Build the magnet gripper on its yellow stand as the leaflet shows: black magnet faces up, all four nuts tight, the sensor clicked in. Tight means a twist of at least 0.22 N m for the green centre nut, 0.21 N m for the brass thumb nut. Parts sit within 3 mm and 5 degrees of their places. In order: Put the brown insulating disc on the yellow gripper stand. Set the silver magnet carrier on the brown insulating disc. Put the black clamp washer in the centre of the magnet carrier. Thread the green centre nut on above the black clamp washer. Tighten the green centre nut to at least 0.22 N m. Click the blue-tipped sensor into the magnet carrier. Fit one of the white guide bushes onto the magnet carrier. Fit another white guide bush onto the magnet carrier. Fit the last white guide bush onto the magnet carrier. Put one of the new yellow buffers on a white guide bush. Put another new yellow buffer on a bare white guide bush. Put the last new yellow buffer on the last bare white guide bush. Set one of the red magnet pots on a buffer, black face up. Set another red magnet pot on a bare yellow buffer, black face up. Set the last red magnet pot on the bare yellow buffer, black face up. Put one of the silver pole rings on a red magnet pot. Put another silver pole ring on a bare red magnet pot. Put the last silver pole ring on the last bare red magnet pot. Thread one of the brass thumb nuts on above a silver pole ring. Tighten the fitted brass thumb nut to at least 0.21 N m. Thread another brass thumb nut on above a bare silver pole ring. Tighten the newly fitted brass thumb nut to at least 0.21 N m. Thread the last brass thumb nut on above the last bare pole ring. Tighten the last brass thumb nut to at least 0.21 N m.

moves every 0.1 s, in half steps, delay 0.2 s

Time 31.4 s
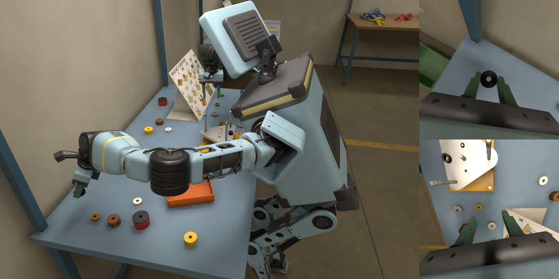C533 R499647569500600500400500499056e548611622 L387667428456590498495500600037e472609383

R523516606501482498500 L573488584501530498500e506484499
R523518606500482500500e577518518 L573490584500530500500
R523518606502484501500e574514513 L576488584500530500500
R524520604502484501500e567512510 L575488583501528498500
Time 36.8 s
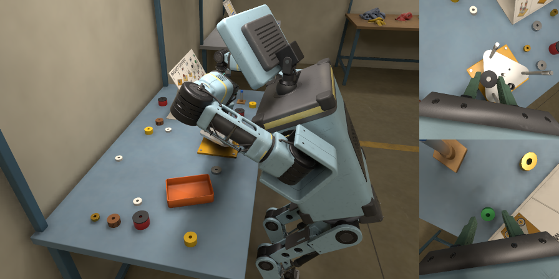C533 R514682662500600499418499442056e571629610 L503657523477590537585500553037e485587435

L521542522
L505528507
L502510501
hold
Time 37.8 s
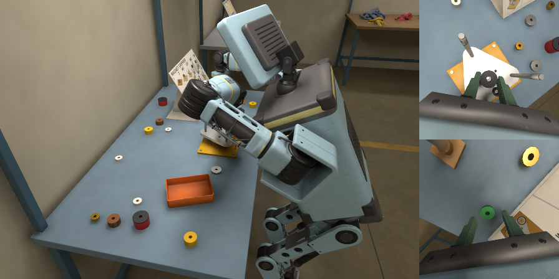C533 R514682662500600500418500443056e571628610 L509664530477590538585499553037e488591444

R506518502500516500500 L496520499
R504526501500524500500 L497520500
R503528500500526500500 L500514500
R503524500501522498500 L500510500
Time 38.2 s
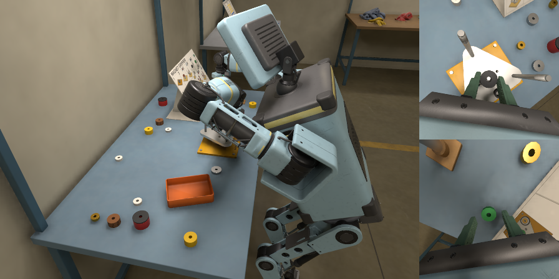C533 R515685663500600500412500452056e571630610 L508668530477590538585499553037e487592445

R502518501503518500500
hold
hold
hold
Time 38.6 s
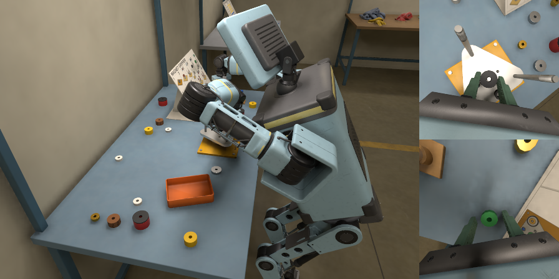C533 R515689663500600501407501463056e572631610 L508669530477590538585499553037e487593445

R498500499499500502468
hold
hold
hold
hold
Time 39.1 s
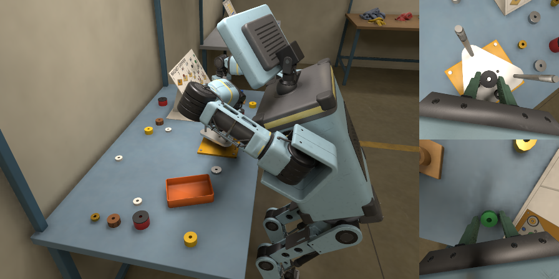C533 R515689663500600500407500463037e572632610 L508669530477590538585499553037e487593445

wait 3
L500514500
L500526500
L501526498
L501518498502500501513
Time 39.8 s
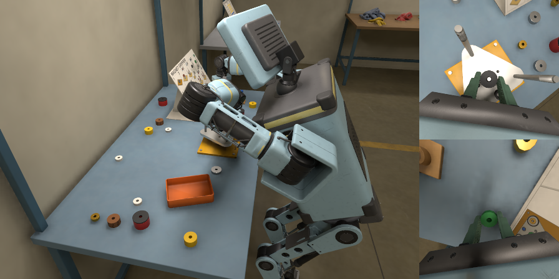C533 R515689663500600500407500463034e572632610 L508670530477590538585499553037e487594445

L501512498
hold
hold
hold
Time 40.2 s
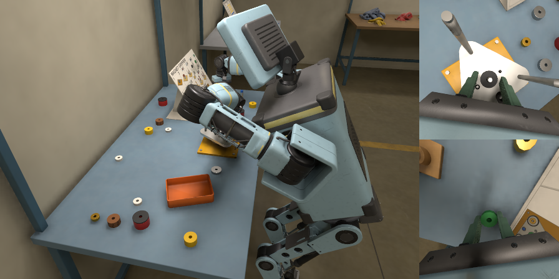C533 R515689663500600500407500463034e572632610 L508674530477590537585500553050e486596446

hold
R501472496501492498500 L500470500
R500446487500482500500 L497440497500498500503
R497438462500472500500 L476432478497490497500
R497448436498466499500 L448446459492480494500e495468452
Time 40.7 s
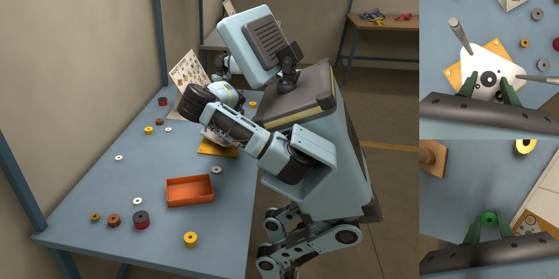C533 R515685662500600501409500460034e573631611 L508670530477590537585500553050e486595446

R495462414498462499500e551484510 L428476442489478494500
R493468403498462499500 L417500434489478494500
R494474398498462499500 L415512427491480492500
R494474398497462500500 L416514425492480491500
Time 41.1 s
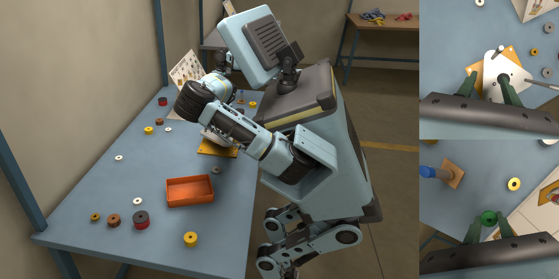C533 R514675647500600501422501437034e582627613 L496661520476593528577500564053e485589436

R496476397496462499500 L419516422492480491500
R494478398497462497500 L422514422492480494500
R494480398498462499500 L421514419492480494500e491508434
R493480397497462500500 L424514419492480491500
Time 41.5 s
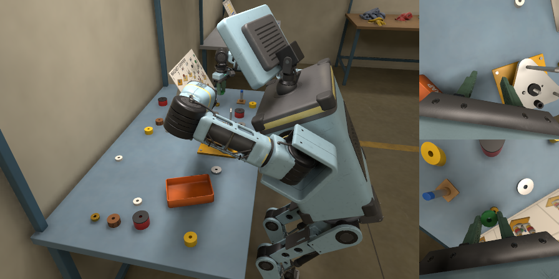C533 R513668623500600501446501416034e588626614 L476665501479596518565500576053e479594417

R494482395497462500500e490488500 L427512418492480491500
R494486395498460499500 L428514417493480492500
R494484398498460499500 L431514414495480491500
R493486397498462499500 L432514412495480491500
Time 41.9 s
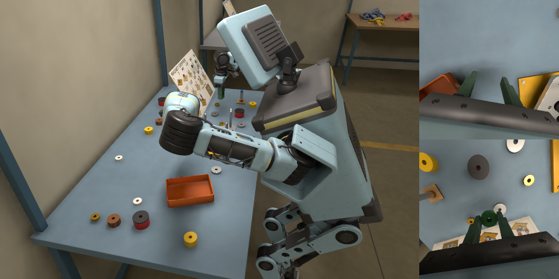C533 R512665604500600501468501405034e587625614 L462667485483598511555500584053e478596406

R493488397498462499500 L435514412495480491500e504516447
R494490398498462499500 L436514410495480491500e506512454
R494490398497462500500 L436512410495480491500e507514457
R494492398497462500500 L440512408495482491500e507516459
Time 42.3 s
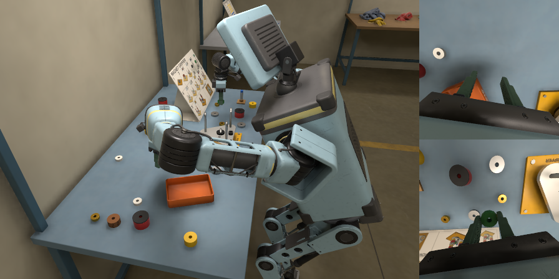C533 R511662581500600501498501400034e580624613 L448670466489599506541499591053e478600393

R494492398500462500500 L441512407495482491500
R494496395500462500500 L444512409495482491500
R494496395500462500500e425490468 L456510424496484492500
R494498398498462499500e423488462 L468508444499488494500
